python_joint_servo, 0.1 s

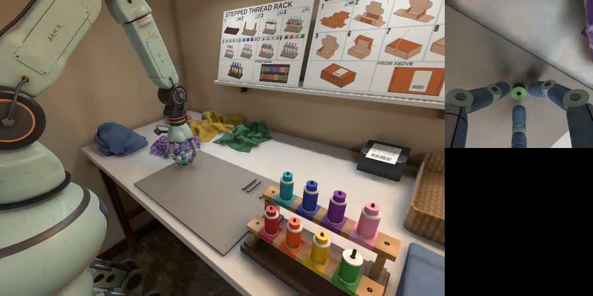R joints -3 32 122 -1 18 4, 388 23 813, 0 0 -100, 100 0 0, 28, tips 0 -22 146, 19 11 146, -20 12 146. Torso joints 274. Base. Camera -17 -615 1228, 62 64 -46, 69 -72 -8
arm.servo_j([-0.053, 0.564, 2.122, -0.018, 0.317, 0.069])
arm.gripper.move(0.028)
arm.move_thumb(0.000, -0.022, 0.146)
arm.move_index(0.019, 0.011, 0.146)
arm.move_middle(-0.020, 0.012, 0.146)
torso.move(0.274)
base.move(0.000, 0.000, 0.000)

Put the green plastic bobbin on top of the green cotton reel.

arm.servo_j([-0.052, 0.585, 2.117, -0.019, 0.300, 0.069])
arm.gripper.move(0.020)
arm.move_thumb(0.000, -0.018, 0.146)
arm.move_index(0.015, 0.009, 0.146)
arm.move_middle(-0.016, 0.009, 0.146)
